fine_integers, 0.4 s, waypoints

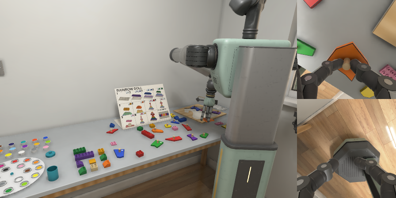R 150 -458 94, -7 0 -100, -100 -4 7, 24, tips 0 -22 145, 23 102 129, 0 20 146, -23 102 129. L 360 48 92, -6 3 -100, 89 -45 -7, 7, tips 0 14 145, 23 -88 141, 0 -12 146, -23 -88 141. Base. Camera -906 460 608, 95 1 -30, 2 -100 3
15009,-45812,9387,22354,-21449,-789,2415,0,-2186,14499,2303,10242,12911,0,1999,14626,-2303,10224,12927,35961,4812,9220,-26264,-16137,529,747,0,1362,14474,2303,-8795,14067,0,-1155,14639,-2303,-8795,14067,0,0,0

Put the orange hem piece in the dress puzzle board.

14974,-45829,9383,22344,-21446,-765,2451,0,-2161,14491,2303,10217,12910,0,2010,14620,-2303,10182,13002,41565,4371,9184,-20700,-23082,840,0,0,875,14314,2303,-9272,13726,0,-343,14320,-2303,-9271,13726,-9,16,-1
